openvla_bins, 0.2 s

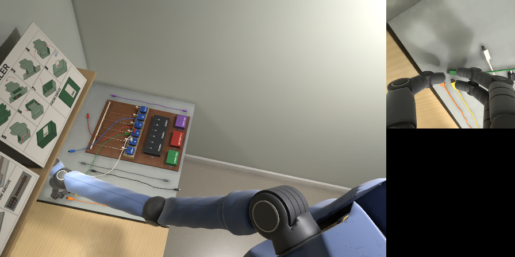R -625 311 1549, -3 60 80, 60 -63 49, 19, tips 0 -22 159, 15 20 160, -15 20 160. Base. Camera 1557, 12 -54 -83

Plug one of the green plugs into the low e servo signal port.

126 131 128 128 128 128 32 128 128 128 128 128 128 128 128 128 128 128 128
